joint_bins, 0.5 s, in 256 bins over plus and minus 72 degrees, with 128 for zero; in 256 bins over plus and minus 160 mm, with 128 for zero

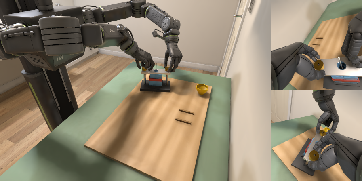R joints 102 8 -104 108 57 -62 102, 447 141 903, -6 23 -97, 96 27 0, 33, tips 13 16 104, 20 62 105, 5 62 105, -8 34 55, -18 33 50. L joints 102 53 -110 93 117 -45 -11, 552 176 903, -17 -17 -97, -72 70 1, 33, tips 13 -17 104, 20 -62 105, 5 -62 105, -8 -34 56, -18 -33 50. Torso joints 631. Base. Camera 736 -518 1261, -38 73 -57, 90 44 -4

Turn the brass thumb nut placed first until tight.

128 128 128 128 128 128 128 19 128 139 128 128 120 128 128 120 128 128 128 128 128 128 128 128 128 128 128 128 128 128 59 128 123 128 128 134 128 128 134 128 128 128 128 128 128 128 128 128 128 128
